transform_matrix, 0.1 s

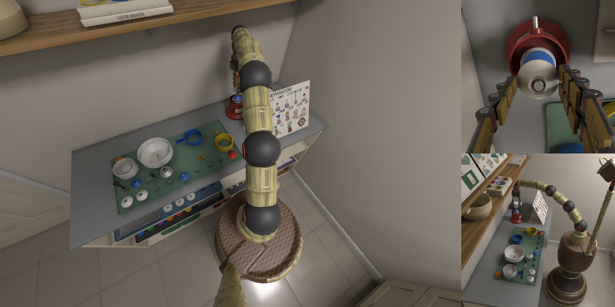R 661 -466 213, -1 0 -100, -97 25 1, 56. Base. Camera 31 140 821, 40 -35 -85, -66 -75 0
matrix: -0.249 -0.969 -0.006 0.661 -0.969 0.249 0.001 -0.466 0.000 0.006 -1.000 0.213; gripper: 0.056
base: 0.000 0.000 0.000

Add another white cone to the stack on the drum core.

matrix: -0.249 -0.969 0.000 0.660 -0.969 0.249 0.003 -0.466 -0.003 0.001 -1.000 0.210; gripper: 0.051
